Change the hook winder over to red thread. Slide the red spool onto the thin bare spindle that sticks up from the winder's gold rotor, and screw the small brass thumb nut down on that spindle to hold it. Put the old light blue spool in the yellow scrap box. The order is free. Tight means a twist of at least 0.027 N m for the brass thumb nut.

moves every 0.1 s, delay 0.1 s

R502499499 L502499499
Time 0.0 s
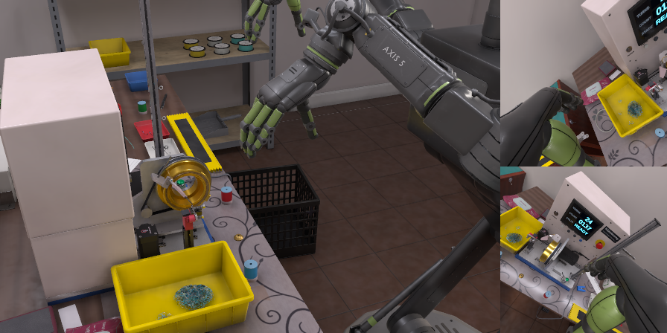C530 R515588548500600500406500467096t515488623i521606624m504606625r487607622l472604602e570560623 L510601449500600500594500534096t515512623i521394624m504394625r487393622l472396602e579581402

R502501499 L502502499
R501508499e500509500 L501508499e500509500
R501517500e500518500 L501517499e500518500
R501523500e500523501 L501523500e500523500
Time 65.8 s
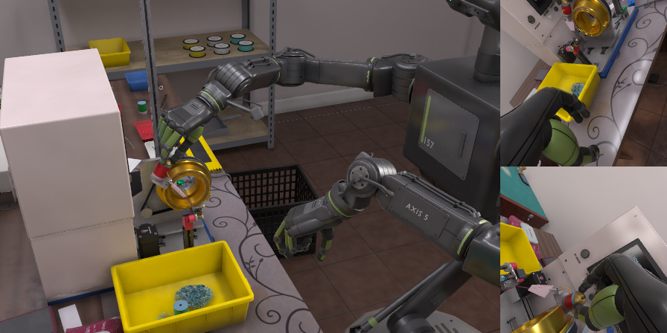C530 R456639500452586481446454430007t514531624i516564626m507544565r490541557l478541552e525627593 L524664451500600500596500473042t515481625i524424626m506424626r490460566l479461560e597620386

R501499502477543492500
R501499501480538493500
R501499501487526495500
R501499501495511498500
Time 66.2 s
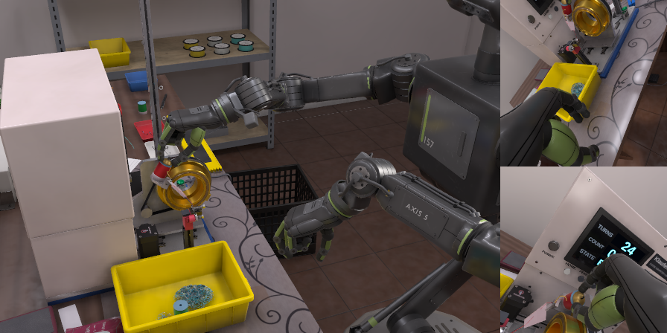C530 R455639501452585480414449490008t516531624i516563626m507545563r490542556l478542551e523640581 L524664451500600500596500473042t515481625i524424626m506424626r490460566l479461560e597620386

hold
hold
R501500501498505499500t500511497i502487496r499501499
R501500501495510498500t500512497i502486495
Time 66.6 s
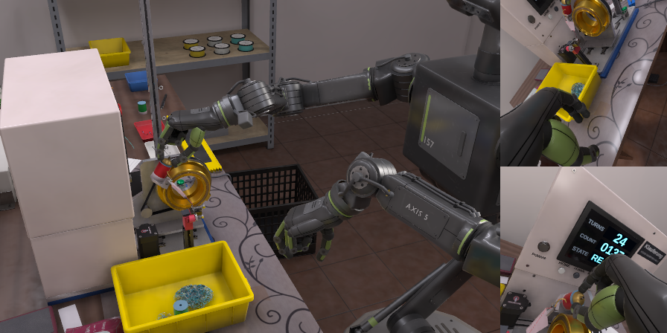C530 R455639501451585481413451500008t516531624i516563626m507545563r490542556l478542551e522640578 L524664451500600500596500473042t515481625i524424626m506424626r490460566l479461560e597619386

R502499500493513497500t500513497i502485495
R502499501492514497500
R501500501492515497500t501513496
R501500501492515497500
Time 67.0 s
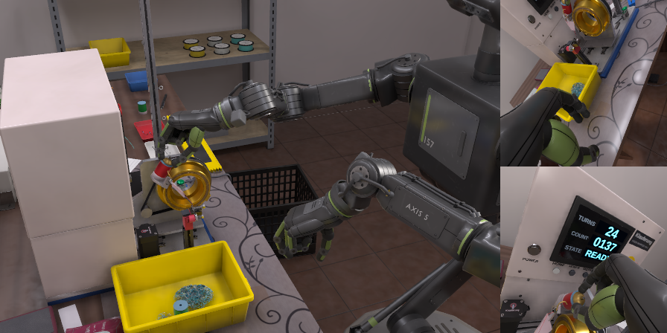C530 R455639501451585481413455521008t515531624i516563625m507545563r490543556l478542551e522642572 L524664451500600500596500473042t515481625i524424626m506424626r490460566l479461560e597619386

R501500500492515497500
R501500500492514497500
R502500501494511497500
R502500501496507498500
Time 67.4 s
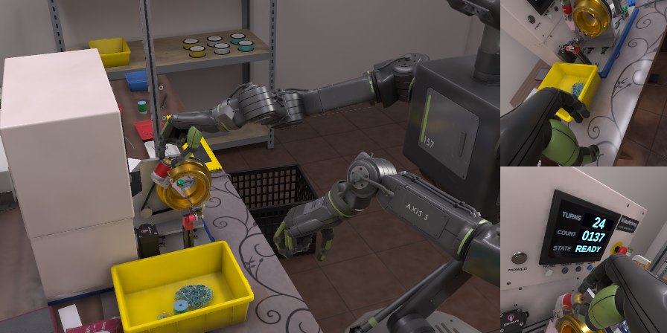C530 R455639501451585481419463545008t515531624i516563625m507545563r490543556l478542551e521642564 L524664451500600500596500473042t515481625i524424626m506424626r490460566l479461560e597619386

R501500501497506499500
R501500500498505499500
R501500500498505499500
R501500500497505498500
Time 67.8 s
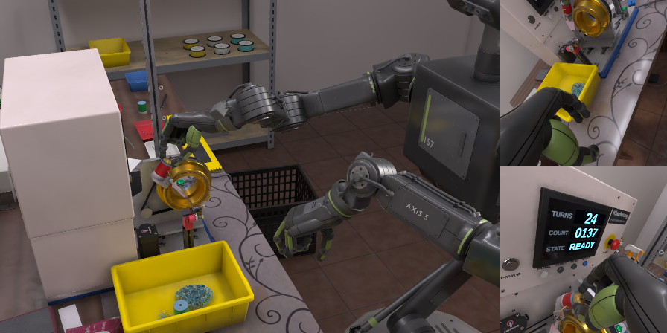C530 R455639501451585482423468555008t514531624i516563625m507545563r490543556l478542551e521642560 L524664451500600500596500473042t515481625i524424626m506424626r490460566l479461560e597619386

R501499500495509498500
R501500500493512498500t504513496
R501499501502497500500
R501499501505491501500
